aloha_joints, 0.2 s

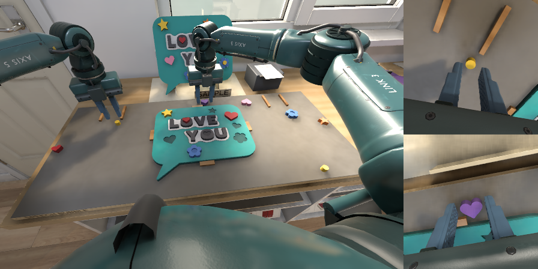R joints 95 26 -99 66 -83 85 -134, 583 -173 33, 1 0 -100, -12 -99 0, 37. L joints 96 26 -95 73 -84 89 -128, 554 137 61, 0 0 -100, 8 -100 0, 23. Torso joints 265. Base. Head -16 48. Camera 105 -22 391, 64 -19 -74, -28 -96 0
[1.683, 0.447, -1.661, 1.278, -1.459, 1.558, -2.233, 0.21, 1.657, 0.452, -1.727, 1.144, -1.453, 1.491, -2.339, 0.34, 0.265, 0.000, 0.000, 0.000, -0.286, 0.836]

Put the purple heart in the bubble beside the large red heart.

[1.683, 0.447, -1.661, 1.278, -1.459, 1.558, -2.233, 0.21, 1.658, 0.452, -1.727, 1.143, -1.453, 1.492, -2.338, 0.20, 0.265, 0.000, 0.000, 0.000, -0.285, 0.836]
